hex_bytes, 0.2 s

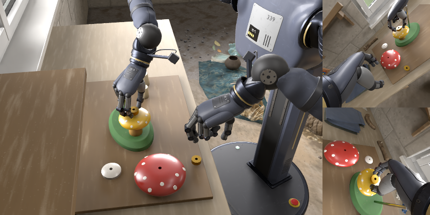R -91 655 783, 0 100 1, -59 1 -80, 33, tips 14 23 124, 24 70 125, 6 71 125, -10 41 59, -22 40 54. L 112 577 587, 0 100 0, 100 0 -1, 54, tips 15 -12 124, 23 -81 125, 6 -81 126, -10 -40 66, -21 -39 59. Base. Camera 793, -1 64 77, 100 1 0

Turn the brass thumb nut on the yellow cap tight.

7FC7F88018028054BCA728008008008008008008008008008027FC82F8037FA81F8008008008008008006E0800800800800800800800800800800800800800800800800800800
